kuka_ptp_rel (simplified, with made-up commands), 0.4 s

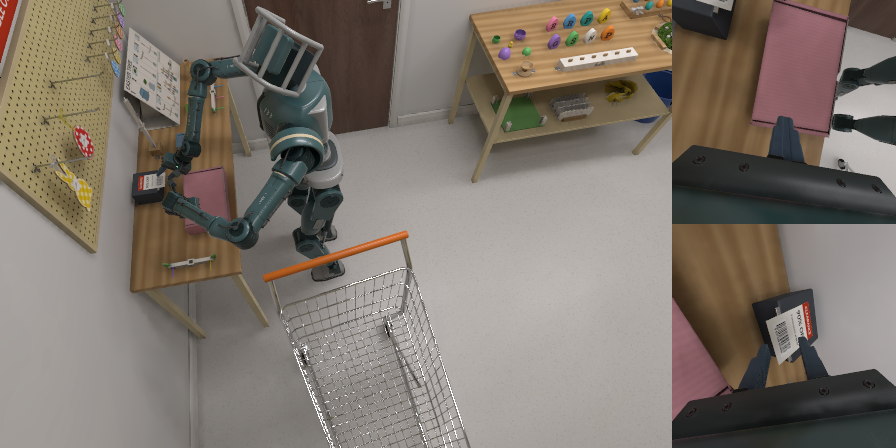R joints 86 13 -123 81 30 -54 17, 620 -63 906, 76 -1 -66, 66 0 76, 40. L joints 73 48 -83 91 98 -69 -52, 493 169 963, -1 -42 -91, -100 1 1, 0. Torso joints 472. Base. Camera 39 1155 2412, -5 -49 -87, -98 18 -4

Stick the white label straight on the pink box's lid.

R: PTP_REL {A1 -1.91, A2 -1.46, A3 0.03, A4 -5.20, A5 0.13, A6 2.83, A7 -1.27}
L: GRIP(0.4)
